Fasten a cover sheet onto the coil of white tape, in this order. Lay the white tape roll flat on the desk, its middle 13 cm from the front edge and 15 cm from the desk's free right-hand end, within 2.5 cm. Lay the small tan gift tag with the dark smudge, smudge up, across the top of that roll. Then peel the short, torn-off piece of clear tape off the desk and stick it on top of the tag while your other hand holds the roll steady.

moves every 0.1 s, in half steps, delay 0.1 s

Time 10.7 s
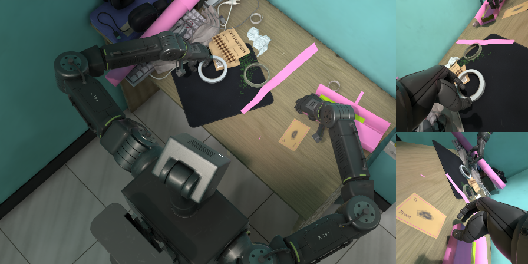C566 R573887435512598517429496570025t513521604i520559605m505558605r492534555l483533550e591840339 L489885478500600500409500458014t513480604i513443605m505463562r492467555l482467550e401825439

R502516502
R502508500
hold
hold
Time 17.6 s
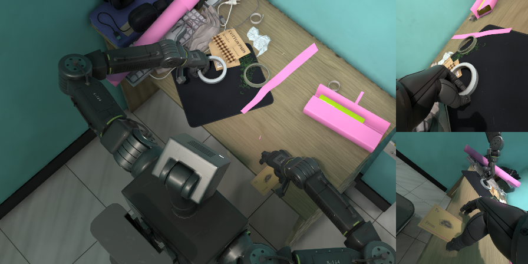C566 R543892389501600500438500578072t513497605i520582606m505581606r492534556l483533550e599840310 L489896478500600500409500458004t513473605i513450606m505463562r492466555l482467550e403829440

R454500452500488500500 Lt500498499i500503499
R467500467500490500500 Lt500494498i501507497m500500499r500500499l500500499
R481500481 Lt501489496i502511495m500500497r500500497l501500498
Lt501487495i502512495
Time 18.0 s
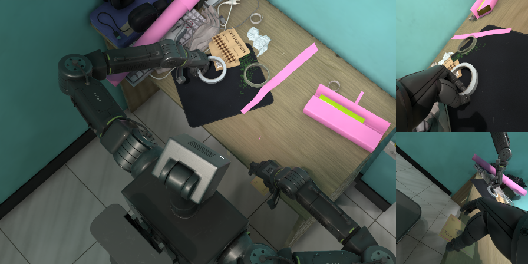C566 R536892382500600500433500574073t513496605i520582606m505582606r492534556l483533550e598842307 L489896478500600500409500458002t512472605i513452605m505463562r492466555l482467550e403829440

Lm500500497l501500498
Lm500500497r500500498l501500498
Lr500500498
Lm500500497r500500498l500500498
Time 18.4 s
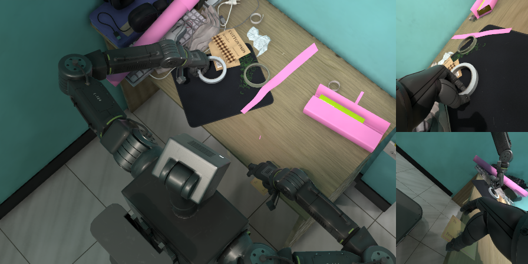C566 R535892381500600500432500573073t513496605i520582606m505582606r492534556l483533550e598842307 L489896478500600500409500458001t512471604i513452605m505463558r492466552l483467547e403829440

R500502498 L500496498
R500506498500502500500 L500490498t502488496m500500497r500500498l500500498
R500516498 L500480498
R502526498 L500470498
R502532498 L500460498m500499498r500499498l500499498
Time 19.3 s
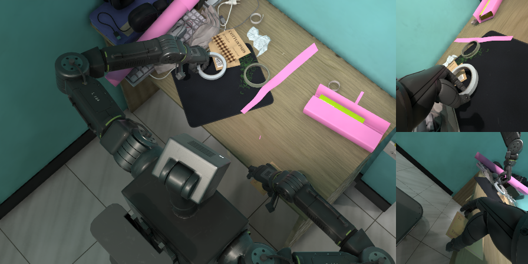C566 R535899381500600500433500574073t513496605i520582606m505582606r492534556l483533550e597846307 L489887478500600500409500458002t513471604i513452605m506462553r492466548l482466543e401825439

L500488498
hold
hold
hold
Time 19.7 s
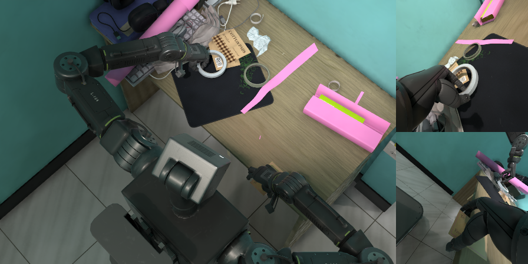C566 R535901381500600500433500574073t513496605i520582606m505582606r492534556l483533550e597846307 L489885478500600500409500458002t513471604i513452605m506462553r491465547l482465543e401825439

Rt500504500i499497500m500496500 L506498489500504500500t501490498i502509497r500499500
L517500479500506500500t501492498i502508497
Rt500504500m500496500 L534500460500512500500t501493498i501507498l500500501
Rt500503500i500498500m500495500 L548500446500518500500m500500501r500500501
Rt500503500i500498500 L560500432500522500500t501494498i500506498m500501502
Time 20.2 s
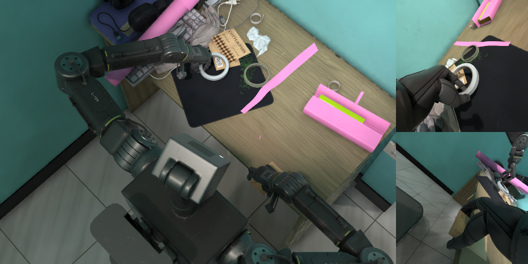C566 R535901381500600500433500574066t513500605i520579606m505578606r492534556l483533550e597846307 L491886475500600500408500461002t513472604i514452605m506462553r491464547l482465543e402826440

Rt500503500m500495500 L565500425500524500500r500501502l501501501
Rt500503500i500498500m500495500 L567500423500526500500t500495499m500501502l501501501
Rt500503500m500495500 L569500423500526500500i501506498l501501502
Rt500503500i500498500m500495500 L569500421500526500500m500500502r500500501
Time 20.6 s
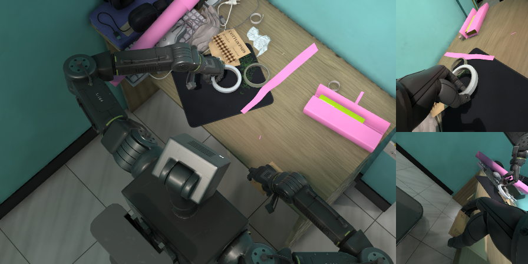C566 R535901381500600500433500574059t513504605i520577606m505572606r492534556l483533550e597846307 L502886464500600500404500473001t513471604i513451606m506463555r492465549l482466544e407834442

Rt500503500i500498500m500495500 L569500421500526500500t500495499
Rt500503500m500494500 L569500421500526500500r500500501
Rt500503500i500498500m500494500 L569500421500526498500e567548516
Rt500504500i500498500m500494500 L569502421500526498500
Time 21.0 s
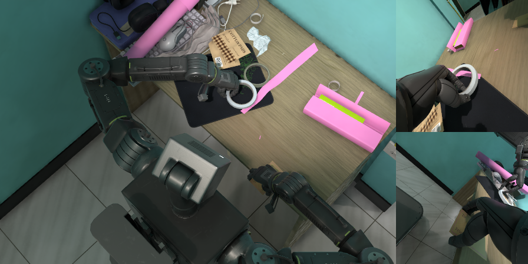C566 R535901381500600500433500574051t513507605i519575606m505566606r492534556l483533550e597846307 L513886451500600500401500488002t513472605i513452605m506463556r492465550l482466545e416844445

Rt500499500m500500499 L569500421500526498500
R500498498i500498500 L569500423500526500500i501505499
R500494498t500501500i500502500m500498500r500500499 L569500421500526500500
R500484498t500505500i500501500m500495500r500500498l500500498 L569502423500526500500
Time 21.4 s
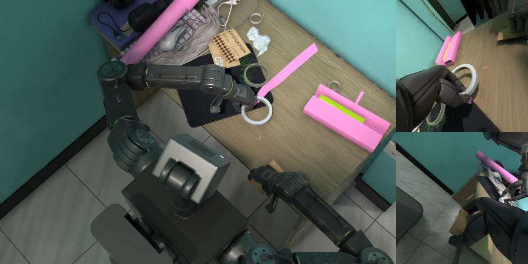C566 R535901381500600500433500574049t513506605i519573606m505564605r492534556l483533550e597846307 L525887438500600500400500503002t513472605i513451606m506463557r492465550l482466545e428851447

R501474496r500500497 L569500421500526498500
R510464486l500500498 L569500421500526498500
R522460474t500503500i500498500r500500498l500500498 L567500421500526498500
R537460462t500503500i500497500m500498500r500501498 L567502423500524500500
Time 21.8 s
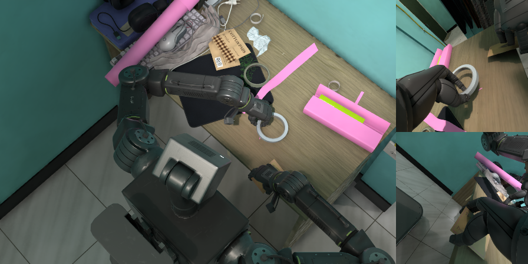C566 R536897381500600500433500574044t513510605i520574606m505559605r492534553l482533548e598845306 L537887426500600500402500518002t513471605i514451606m506463557r492465550l482466546e443858447

R545464453e506454432 L565506425500522500500
R542472457t500504500m500498500l500501499 L560514432500518500500
R531480467m500498499 L555524437500514498500
R517488481498498500500t500504499i500498499m500498499r500500499 L543530451
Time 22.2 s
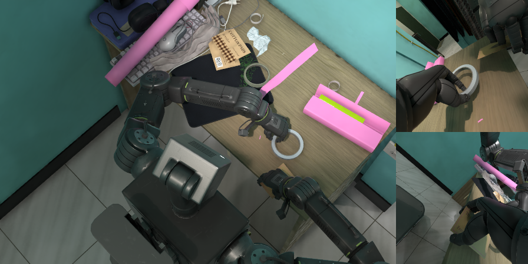C566 R543891374500600501433500574041t513511605i520572606m505558605r492534552l482533547e599838296 L548888413499600500405499531002t513471605i514451606m506463557r492465550l482466546e458862445

Ri500497499m500498499 L533534463
Rt500503499i500497500m500498500 L519532477
Rt500504500i500497500m500497500 L510526488
L503518495
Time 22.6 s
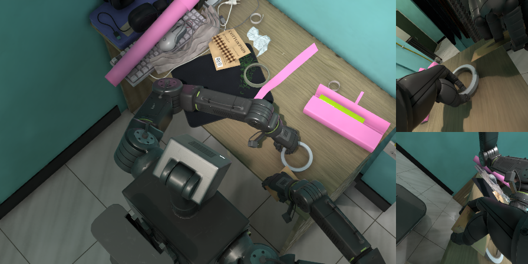C566 R545890372500600500432500573037t513513604i520570605m505556604r492534551l482534546e599836292 L555894406500600500406500535002t513471605i514451606m506463557r492465550l482466546e465866441

L500510498
Ri500499500 L498506498
hold
hold
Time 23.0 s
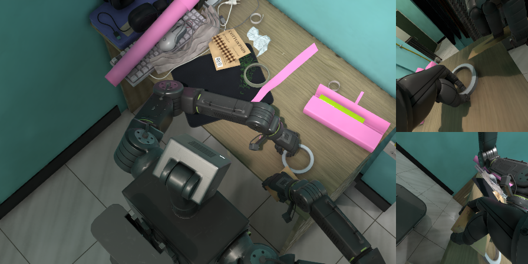C566 R545890372500600500432500573036t513513605i520569605m505554604r492534551l482534546e599836292 L555896406500600500406500534002t512471605i514451606m506463557r492465550l482466546e465867440

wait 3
R498500500 Lt502496499
hold
hold
Lt500498499i500503499
Lt499500500i500499500
Lt499501500
Lt500502500i500498500
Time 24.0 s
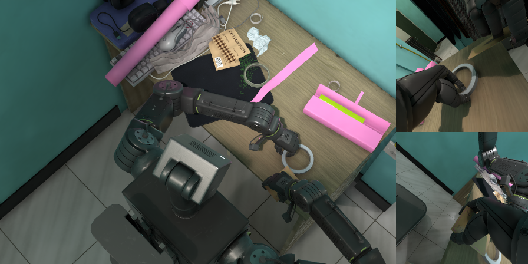C566 R545890372500600500432500573036t513513605i520569605m505554604r492534551l482534546e599836292 L555897406500600500406500534004t512473605i513450606m506463557r492465550l482466546e465867440

Lt500502500i500498500
Lt500503500i499497500
Lt500508500i499491500m500500502r500500502l500500501
Lt500506500m500501503l500501503
Li500494499m500501503l500501503
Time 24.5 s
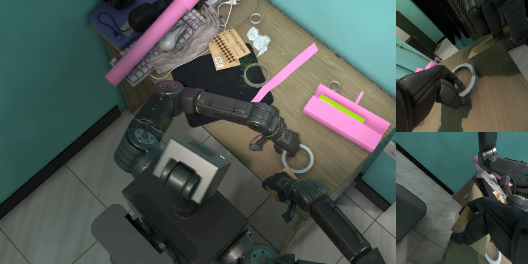C566 R545890372500600500432500573036t513513605i520569605m505554604r492534551l482534546e599836292 L555897406500600500406500534011t512478605i513445606m506463558r492465551l482466546e465867440

Lm500501503r500500502l500501503
Lm500500502
Lr500500502
L498494500m500499501
L498490500
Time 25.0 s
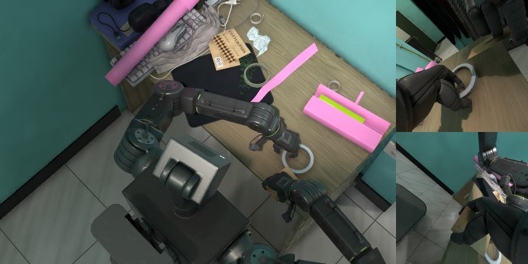C566 R545890372500600500432500573036t513513605i520569605m505554604r492534551l482534546e599836292 L555897406500600500406500534015t512480605i513441605m506464561r492465554l482468549e465867440

L496480501i500501500r500501501
L494470499498500500500
L482466499492496499500
L465468499483492495500
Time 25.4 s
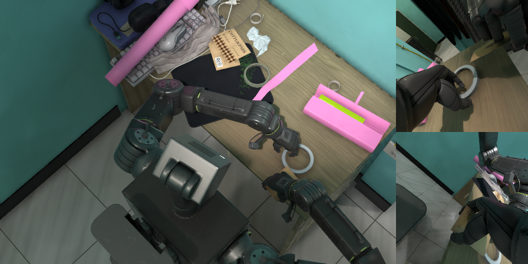C566 R545890372500600500432500573036t513513605i520569605m505554604r492534551l482534546e599836292 L555893406500600499406501534015t512480605i513441605m506463562r492466555l482468550e465866441

L445476500472490492500
L429484501464488489500
L419490502458486490500
L417494503456484491500
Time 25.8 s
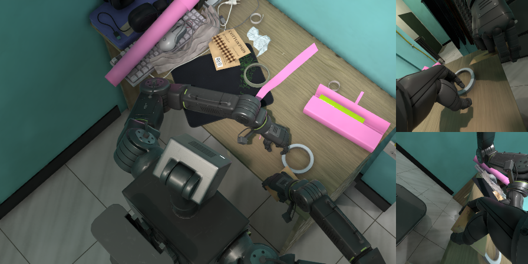C566 R545890372500600500432500573036t513513605i520569605m505554604r492534551l482534546e599836292 L546889405506598484404510528015t512480605i513441605m506463562r492466555l482468550e455866442

L415496501454484491500
L417496501454484489500
L415496501454484489500
L415496499456484489500
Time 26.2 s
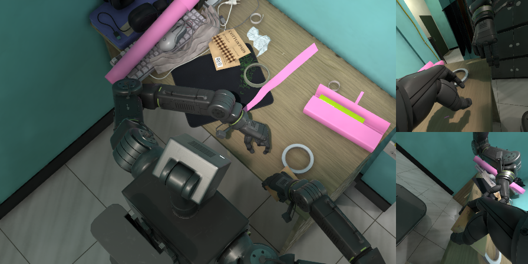C566 R545890372500600500432500573036t513513605i520569605m505554604r492534551l482534546e599836292 L533888405514591460403521515015t512480605i513441605m506463562r492466555l482468550e435865441

R498500500 L415496499456484489500
R500500502 L415496499454484489500
R504500512 L417498499454484489500
R512498524498500502500 L417498501454482489500
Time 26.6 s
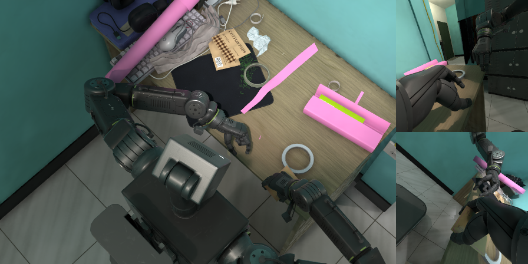C566 R545890372500600500432500573036t513513605i520569605m505554604r492534551l482534546e599836293 L519887404524576440405530499015t512480605i513441605m506463562r492466555l482468550e415858438

R520498537497500505500 L419502500456482491500
R526498549495500507500 L423506500456482491500
R529498556495500509500 L433514500456484489500e436518425
R531498560495500509500 L448528502456484489500e451558402
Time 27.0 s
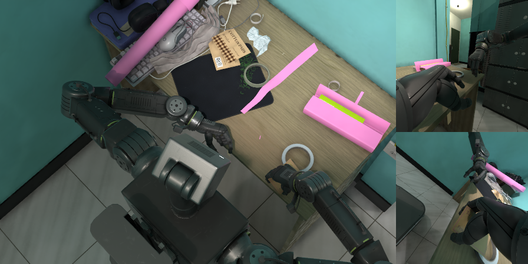C566 R549890380496600497432500573036t513513605i520569605m505554604r492534551l482534546e599837299 L505887403536554424408533479015t512480605i513441605m506463562r492466555l482468550e398850428

R531498560495500509500 L460540504456482489500e467584390
R531498560495502507500 L470552505454482489500e484594385
R531500556495502507500 L476558504454482489500e501590391
R528502550495500505500 L480560503456484489500e514586395
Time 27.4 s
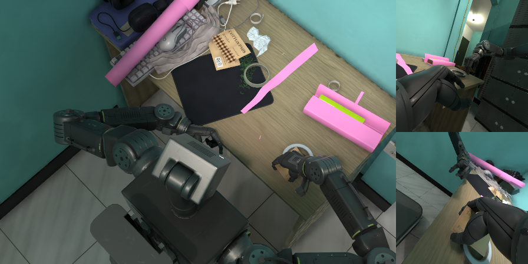C566 R553890389492599494432499573036t513513605i520569605m505554604r492534551l482534546e599837306 L500892404546534418412532464015t512480605i513441605m506463562r492466555l482468550e393861415

R522506539497500505500 L482560503456484489500e523576401
R516510528 L482560501456484489500e530570404
R513512518 L482558501456484489500e538566405
R510516511 L484558498456484489500e545560408
